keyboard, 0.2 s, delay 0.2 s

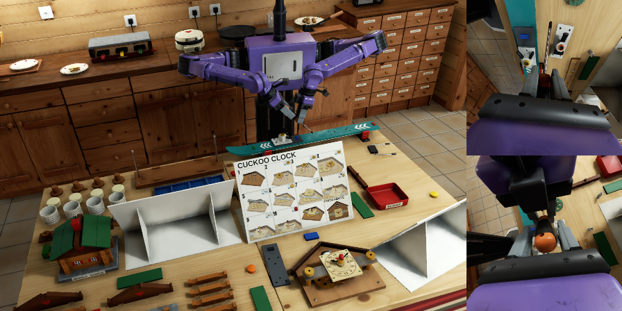R 196 837 1522, 66 75 4, 7 -1 -100, 52. L 238 874 1525, -25 97 -3, 7 -1 -100, 26. Base. Camera 1078, -4 57 82, 100 6 0

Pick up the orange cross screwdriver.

L> x26
